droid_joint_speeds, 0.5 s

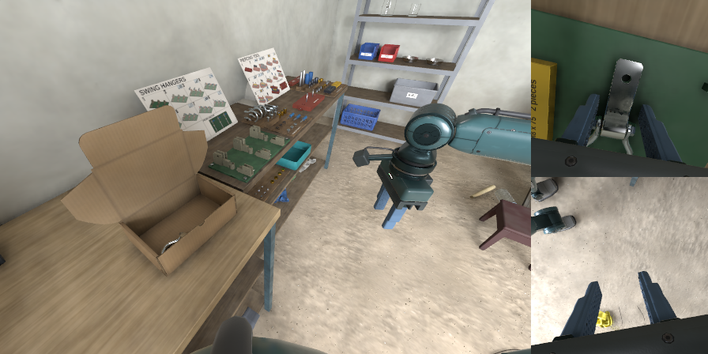R joints 106 68 -108 115 94 -84 -34, 404 -307 170, 0 1 -100, 98 -18 0, 44. L joints 55 88 -90 46 115 -65 -85, 246 751 27, -1 -1 -100, -61 -79 1, 47. Torso joints 419. Base. Camera 114 -10 538, 77 -9 -63, -12 -99 0

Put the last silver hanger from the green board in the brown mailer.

[0.00, 0.00, 0.00, 0.00, 0.00, 0.00, 0.00, 0.60, 0.00, -0.01, 0.00, -0.02, 0.01, 0.00, -0.01, 0.68, 0.000, 0.000, 0.000, 0.000]
